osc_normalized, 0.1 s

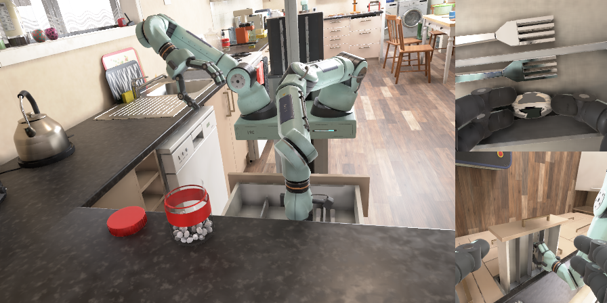R 466 -243 358, 14 64 -76, 2 76 65, 111, tips 0 -68 177, 15 67 178, -15 66 178. L 771 80 7, 0 0 -100, 100 -6 0, 42, tips 0 35 159, 15 -26 158, -15 -32 160. Camera 1467 162 622, -86 -31 -41, -28 95 -14

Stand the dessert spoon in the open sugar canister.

[0.000, 0.000, 0.000, 0.000, 0.000, 0.000, -0.47, 0.000, 0.000, 0.000, 0.000, 0.000, 0.000, 0.000, 0.000, 0.000, 0.000, 0.000, 0.000, 0.000, 0.000, 0.000, 0.65, 0.000, 0.000, 0.000, 0.000, 0.000, 0.000, 0.000, 0.000, 0.000]
